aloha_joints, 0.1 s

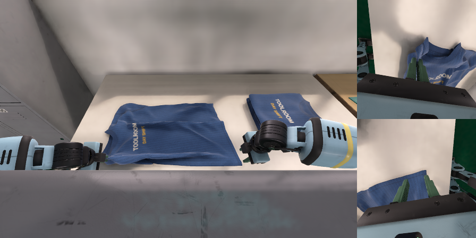R joints 71 64 -95 124 -124 70 154, 336 -286 867, 13 0 -99, -99 -6 -13, 40. L joints 86 70 -122 128 -146 55 -8, 327 325 847, 34 0 -94, 94 1 34, 4. Torso joints 514. Base. Head 0 52. Camera 91 0 1432, 62 0 -79, 0 -100 0
[1.504, 1.219, -2.136, 2.230, -2.554, 0.952, -0.148, 0.04, 1.245, 1.108, -1.658, 2.159, -2.167, 1.228, 2.681, 0.36, 0.514, 0.000, 0.000, 0.000, 0.000, 0.908]

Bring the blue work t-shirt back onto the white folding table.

[1.503, 1.220, -2.136, 2.232, -2.557, 0.952, -0.146, 0.04, 1.294, 1.005, -1.628, 2.020, -2.022, 1.283, 2.549, 0.39, 0.514, 0.000, 0.000, 0.000, -0.001, 0.908]
